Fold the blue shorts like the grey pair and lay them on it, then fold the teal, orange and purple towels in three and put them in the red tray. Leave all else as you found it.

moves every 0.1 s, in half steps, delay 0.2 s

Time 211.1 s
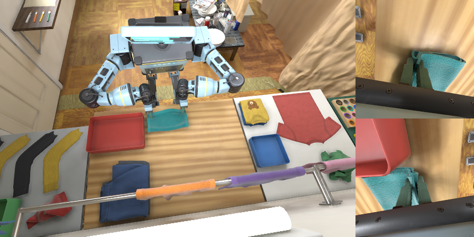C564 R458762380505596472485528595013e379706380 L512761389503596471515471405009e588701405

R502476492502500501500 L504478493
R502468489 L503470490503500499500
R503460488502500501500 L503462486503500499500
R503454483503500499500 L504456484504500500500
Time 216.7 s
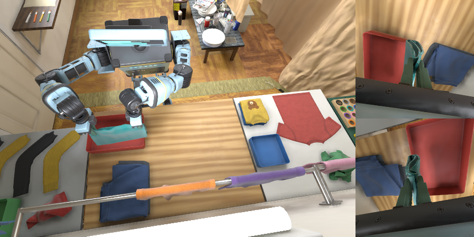C564 R398700325502599489485511598012e345673380 L453700334501599490515490402008e508668390

B500475500
R503500499 B500480500
B500485500
B500491500
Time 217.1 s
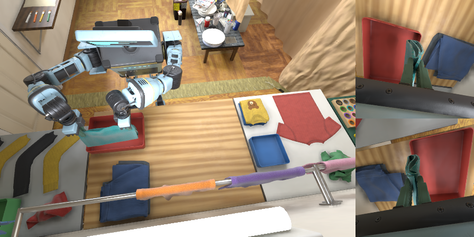C564 R386700323502599489485511598012e332673378 L440700332501599490515490402008e495668388

hold
hold
hold
hold
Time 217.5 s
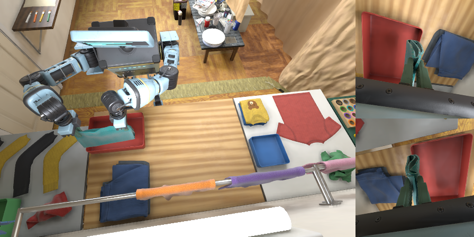C564 R382700323502599489485511598012e328673378 L437700332502599490515490402008e491668388

hold
hold
hold
R501504498 L501504498
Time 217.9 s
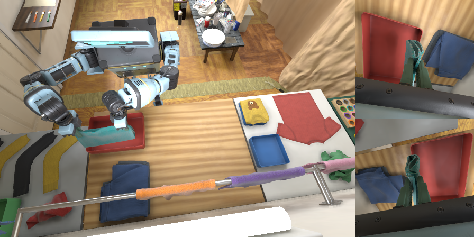C564 R383700323502599489485511598012e328673378 L438700332501599490515490402008e491668388

R499510497 L500510496
R498516496 L498516492
R497520494500502500500 L498520492500502500500
R497524494 L498524492
R499528495 L499528490
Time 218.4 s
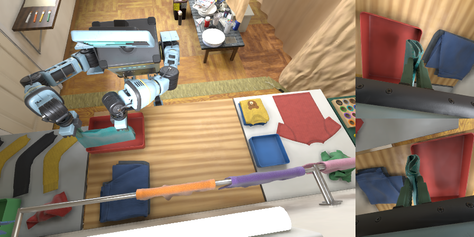C564 R383702323502599489485511598012e328674377 L438702331501600490516490402008e491669387

R499532495500502500500 L499534490500502500500
R497536494 L499538490
R496540495 L498540492498502499500
R497544498502502501500 L499542495
